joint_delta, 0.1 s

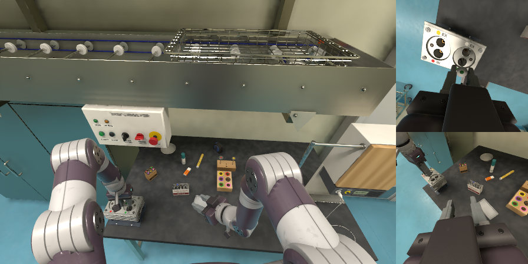R joints -5 -1 78 106 -36 -60 -2, 382 -47 264, 62 57 -54, 67 -74 -1, 40. L joints 14 49 19 91 -1 19 -13, 464 294 161, 3 1 -100, 1 -100 -1, 27. Torso joints 773. Base. Camera 27 -7 957, 75 -7 -66, -9 -100 0

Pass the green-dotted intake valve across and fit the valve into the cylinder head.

L501508502495504496495494 B500500500
